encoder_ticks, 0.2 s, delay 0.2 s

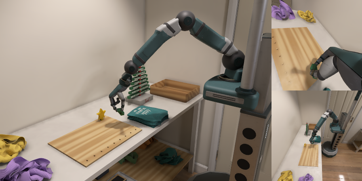R joints -43 48 89 19 20, 495 439 873, -28 2 -96, 87 43 -25, 7, tips 15 31 124, 16 60 125, 7 45 63. Torso joints 647. Base. Camera -277 1249 1371, 59 -73 -33, -78 -63 0
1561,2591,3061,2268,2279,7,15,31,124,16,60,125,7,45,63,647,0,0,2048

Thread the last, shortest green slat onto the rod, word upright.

1642,2525,3139,2403,2554,0,16,41,121,17,51,122,7,45,63,647,0,0,2048
